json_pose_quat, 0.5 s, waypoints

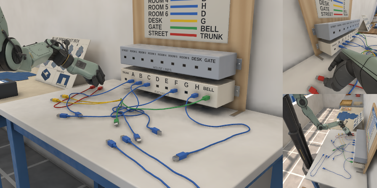R 725 30 49, 64 5 -77, 6 -100 -2, 15, tips 20 32 148, 20 80 150, 8 52 89, -13 49 79. Base. Camera -422 -690 366, 88 38 -27, 39 -92 -2
{"arm": {"position": [0.725, 0.030, 0.049], "rotation": [0.019, -0.940, -0.026, -0.340], "gripper": 0.015, "thumb": [0.020, 0.032, 0.148], "index": [0.020, 0.080, 0.150], "middle": [0.008, 0.052, 0.089], "ring": [-0.013, 0.049, 0.079]}, "base": [0.000, 0.000, 0.000]}

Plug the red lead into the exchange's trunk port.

{"arm": {"position": [0.755, 0.035, 0.026], "rotation": [0.012, -0.940, -0.007, -0.342], "middle": [0.007, 0.052, 0.090], "ring": [-0.014, 0.049, 0.079]}}
